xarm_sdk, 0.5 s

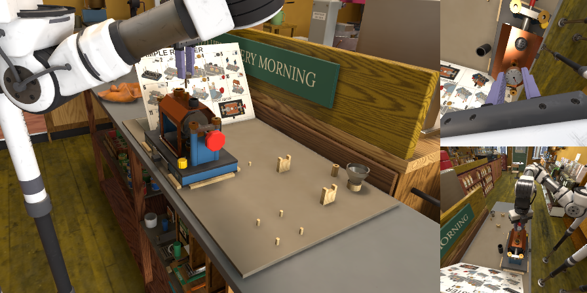R 515 260 269, 2 0 -100, -68 -73 -1, 30. Base. Camera 395 -601 494, 22 86 -46, 97 -24 2
arm.set_servo_cartesian([515.4, 259.8, 268.8, -179.2, -0.7, -43.1])
arm.set_gripper_position(229)
base.move(0.0, 0.0, 0.0)

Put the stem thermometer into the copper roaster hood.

arm.set_servo_cartesian([513.3, 260.8, 264.0, -179.7, -0.2, -43.1])
arm.set_gripper_position(4)
base.move(-0.1, 0.0, 0.0)
